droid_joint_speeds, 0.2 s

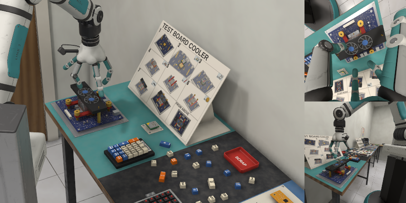R joints 20 28 101 0 51 29, 567 -183 143, -1 0 -100, 66 -75 0, 74, tips 0 -48 146, 113 -37 129, 26 35 147, -26 35 147, -113 -37 129. Torso joints 708. Base. Camera -953 -409 1085, 83 1 -56, 3 -100 4

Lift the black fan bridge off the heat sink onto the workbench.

[-0.10, 0.24, -0.11, -0.03, -0.10, 0.71, 0.54, 0.000, 0.000, 0.000, 0.000, 0.000, 0.000, 0.000, 0.000, 0.000, 0.000, 0.000, 0.000, 0.000, 0.000, 0.000, 0.000, 0.000, 0.000, 0.00]
